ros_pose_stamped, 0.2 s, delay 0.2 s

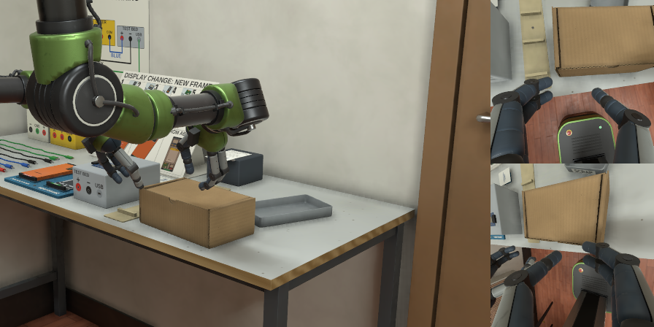R 505 -87 154, 25 41 -87, 8 -91 -41, 30, tips 0 -24 145, 12 23 147, -12 23 147. L 474 89 119, 51 -11 -85, -22 -98 0, 58, tips 0 38 146, 12 -37 147, -12 -37 146. Base. Camera -443 -980 494, 75 61 -24, 64 -77 3
right_pose: {position: {x: 0.5047, y: -0.0872, z: 0.1542}, orientation: {x: -0.968, y: -0.010, z: -0.133, w: 0.212}}
right_gripper: {position: 0.0301}
right_thumb: {thumb_x: 0.0000, thumb_y: -0.0242, thumb_z: 0.1455}
right_index: {index_x: 0.0115, index_y: 0.0229, index_z: 0.1466}
right_middle: {middle_x: -0.0115, middle_y: 0.0231, middle_z: 0.1470}
left_pose: {position: {x: 0.4739, y: 0.0890, z: 0.1185}, orientation: {x: 0.956, y: -0.107, z: 0.270, w: 0.028}}
left_gripper: {position: 0.0578}
left_thumb: {thumb_x: 0.0000, thumb_y: 0.0381, thumb_z: 0.1456}
left_index: {index_x: 0.0115, index_y: -0.0370, index_z: 0.1466}
left_middle: {middle_x: -0.0115, middle_y: -0.0366, middle_z: 0.1464}
base: {forward: 0.0000, left: 0.0000, turn_left: 0.000}

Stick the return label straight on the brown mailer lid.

right_pose: {position: {x: 0.5039, y: -0.0885, z: 0.1547}, orientation: {x: -0.969, y: -0.009, z: -0.130, w: 0.211}}
right_thumb: {thumb_x: 0.0000, thumb_y: -0.0243, thumb_z: 0.1454}
right_index: {index_x: 0.0115, index_y: 0.0231, index_z: 0.1465}
right_middle: {middle_x: -0.0115, middle_y: 0.0236, middle_z: 0.1469}
left_pose: {position: {x: 0.4981, y: 0.1271, z: 0.1271}, orientation: {x: 0.920, y: -0.240, z: 0.301, w: -0.076}}
left_gripper: {position: 0.0576}
left_thumb: {thumb_x: 0.0000, thumb_y: 0.0387, thumb_z: 0.1453}
left_index: {index_x: 0.0115, index_y: -0.0380, index_z: 0.1469}
left_middle: {middle_x: -0.0115, middle_y: -0.0371, middle_z: 0.1464}
base: {forward: -0.0001, left: 0.0000, turn_left: 0.000}
